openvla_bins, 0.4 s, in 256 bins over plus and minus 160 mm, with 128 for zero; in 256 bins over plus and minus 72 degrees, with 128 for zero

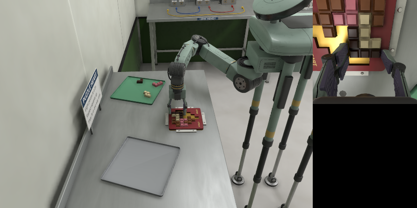R 111 36 1381, 4 82 58, -100 2 5, 63. Base. Camera 1712, -5 -81 -58

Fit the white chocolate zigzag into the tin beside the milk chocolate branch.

119 109 124 127 120 132 135 128 128 128
